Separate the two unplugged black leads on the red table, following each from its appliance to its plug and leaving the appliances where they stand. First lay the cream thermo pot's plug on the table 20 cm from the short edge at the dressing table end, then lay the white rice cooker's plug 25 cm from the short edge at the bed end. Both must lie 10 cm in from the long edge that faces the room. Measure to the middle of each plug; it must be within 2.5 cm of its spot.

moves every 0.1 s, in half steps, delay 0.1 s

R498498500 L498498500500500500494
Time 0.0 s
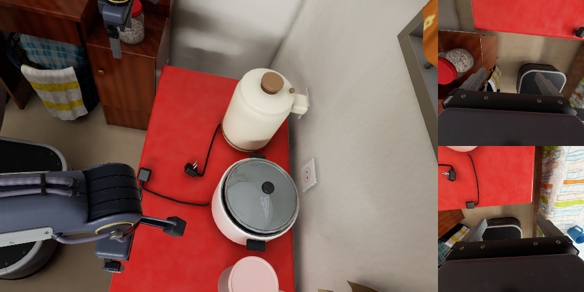C560 R485648279500600500492500400110e413563258 L463652410500600500491500400110e396551408

L515504483498500500500
L541514461492500500488
L562524439487500501500
L571528431487500501495
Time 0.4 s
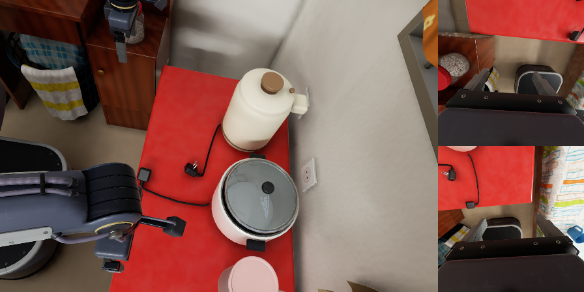C560 R484648279500600500491500400110e413563258 L469654405499600496491496400098e400553408

L574528428485500501500
L574528426485500501494
L574528426485500501500
L576526424486502499494
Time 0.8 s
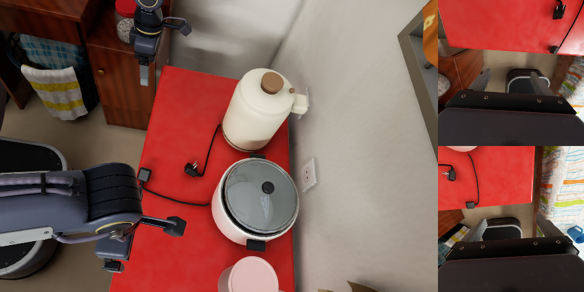C560 R485648279500600500492500400110e413563258 L484660390498599486492486401087e416561406

L576528426486502499500
L574528426486500499494
L573528429485500501500
L574530426484500500495
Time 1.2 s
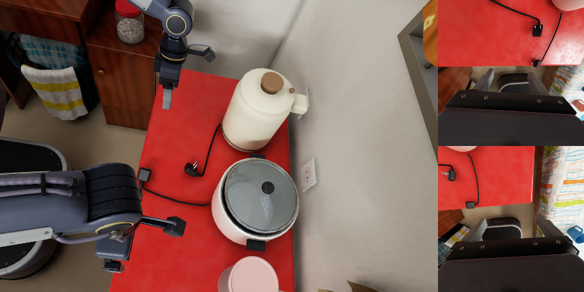C560 R484648279500600500491500400110e413563258 L500666374497597477491476403075e430573401

L570536427486500499500
L566540426486500499494
L557548430486500499500
L545558435485500501494
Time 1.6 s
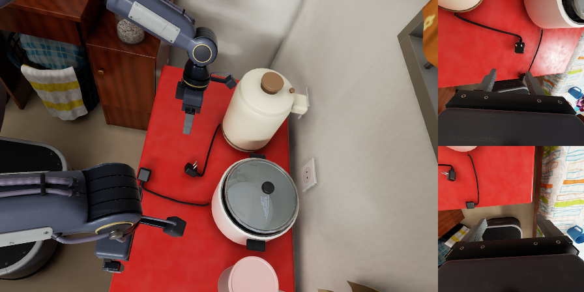C560 R484648279500600500491500400110e413563258 L515674359497594466491466406064e442590393

L528558447488500499500
L512556460490500500500
L501536478494500499500
hold
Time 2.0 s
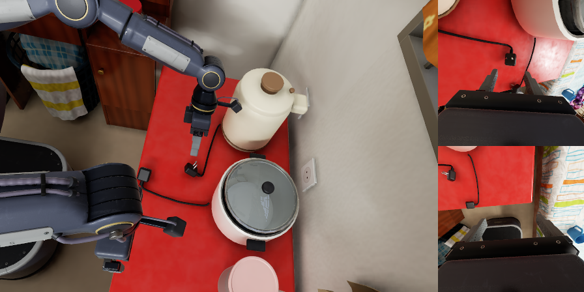C560 R484648279500600500492500400110e413563258 L520686349496591459491459409058e449606387

hold
L498498501
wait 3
L498496501
hold
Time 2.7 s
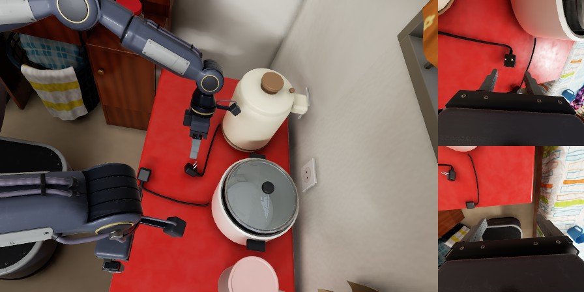C560 R484648279500600500491500400110e413563258 L520687348496591459491458410058e449607387

hold
hold
L498526485502500499500
L497556470503502497500
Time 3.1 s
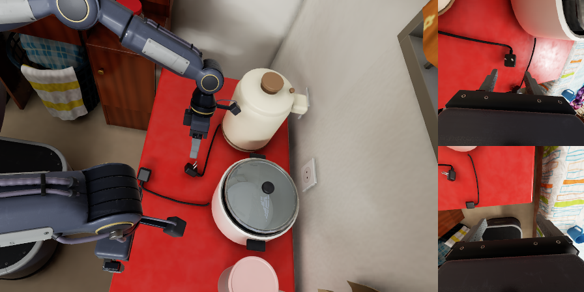C560 R484648279500600500492500400110e413563258 L520687348497591459491458409058e449607387

L497570464503504497500
L497566468503502497500
L496556474
L497546481502500500460
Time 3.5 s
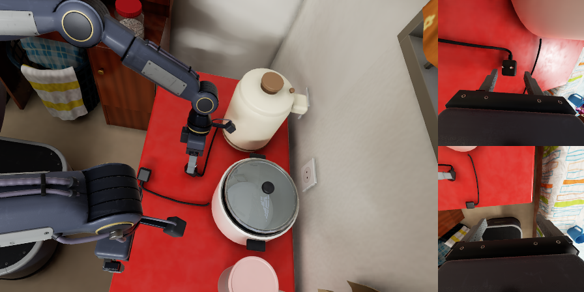C560 R485648279500600500492500400110e413563258 L519701341497592461489461409058e450614382

L499528489500500500460
L498514493500500500460
L499504498
hold
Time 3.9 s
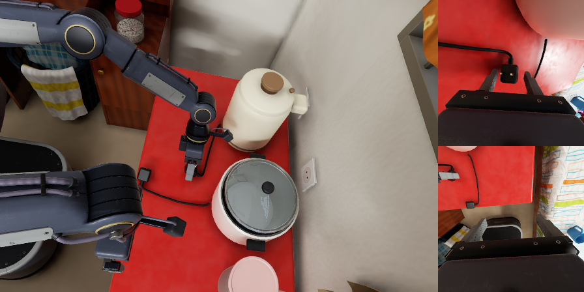C560 R484648279500600500492500400110e413563258 L519707339497592461489461409053e451620379

L498498500500500500460
L498496500500500500490
L499496498500500498490
L498494500500500498490
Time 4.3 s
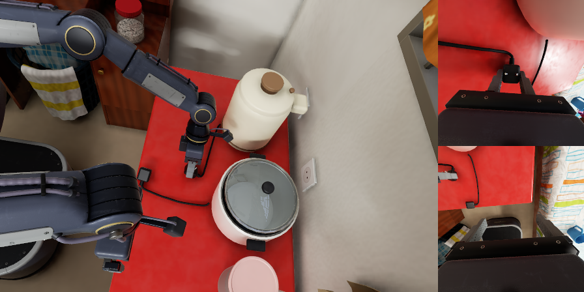C560 R485648279500600500492500400110e413563258 L519707339497592461489461408035e451620379

L499478506
L501464513
L501468511
hold
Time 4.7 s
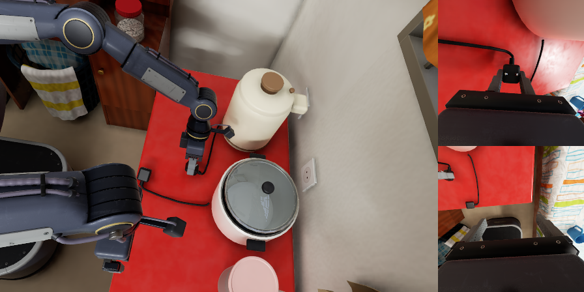C560 R484648279500600500491500400110e413563258 L519702340498592461489461409035e451617380

L499496504500500500500
hold
L500498502
hold
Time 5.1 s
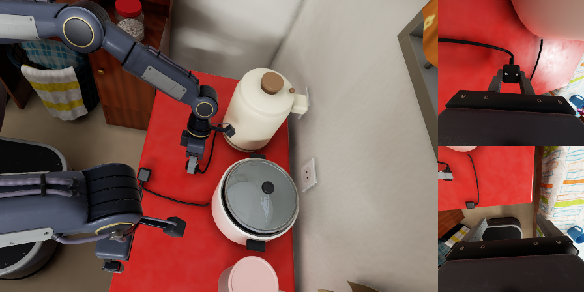C560 R484648279500600500492500400110e413563258 L519702341497592461488461409035e451616380

hold
hold
L500496516505514489500
L500496533510528478500
L499494545512540468500
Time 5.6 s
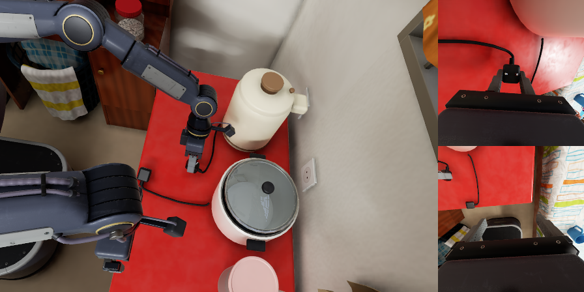C560 R485648279500600500492500400110e413563258 L520702342499593463480463409035e451616381

L498494551513546464500
L499494555513550464500
L498496559514552466500
L499498564514552470500
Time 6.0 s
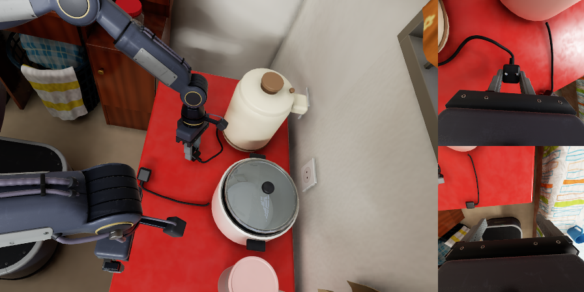C560 R484648279500600500492500400110e413563258 L520701353511594469444480420035e448606389

L501498570515554473500
L503500579515556473500
L504500583514556475500
L504502592516556477500
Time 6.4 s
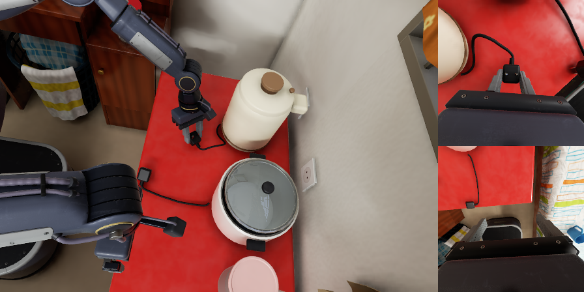C560 R484648279500600500491500400110e413563258 L520701368518594473415501447035e446603399

L505504596517558480500
L504506600518556484500
L504506600518554486500
L507506598517550490500
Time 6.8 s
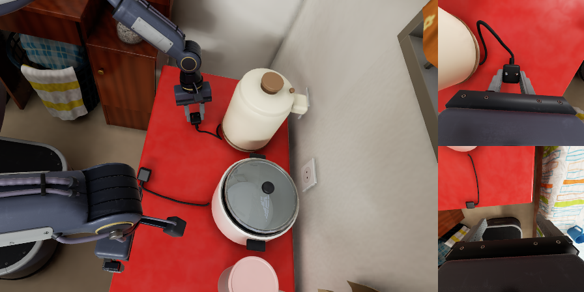C560 R484648279500600500491500400110e413563258 L521703388520595476402517486035e442606411

L508508603518550492500
L507508597518546494500
L505508588518540494500
L505504573516532496500
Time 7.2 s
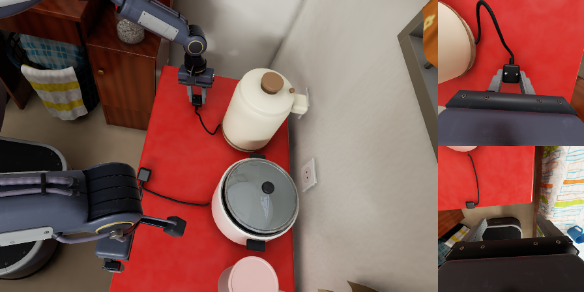C560 R485648279500600500492500400110e413563258 L523705408518597481405522523035e441614417

L500502551511522499500
L489500512501508506500
L473498475490496514500
L462498447485490521500
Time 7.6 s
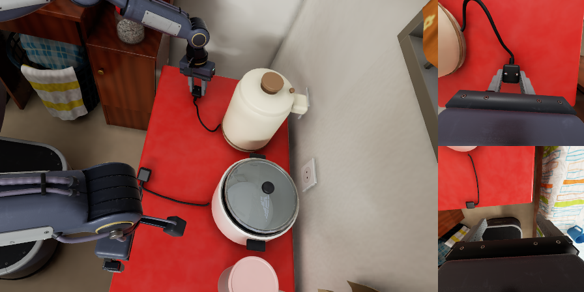C560 R484648279500600500492500400110e413563258 L522706416514598483408519535035e441619417

L457498440484488525500
L458504438483488527500
L459508440484488525500
L467516457487490517500
